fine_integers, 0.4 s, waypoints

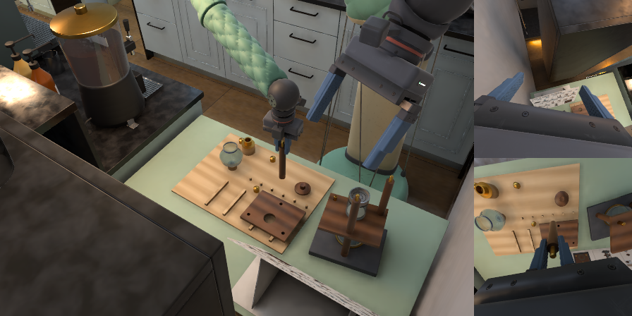R 755 -32 257, -1 0 -100, -13 99 0, 20. L 1132 296 773, 56 -20 -81, -40 -91 -6, 110. Camera 1533 449 1164, -53 -46 -72, -60 80 -7
75543,-3151,25692,1981,-31285,14,2036,113176,29642,77268,28490,-6267,9454,11000

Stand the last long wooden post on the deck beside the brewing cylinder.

75938,6409,30138,1999,-31305,-30,33,113090,29603,77305,28489,-6267,9457,11000
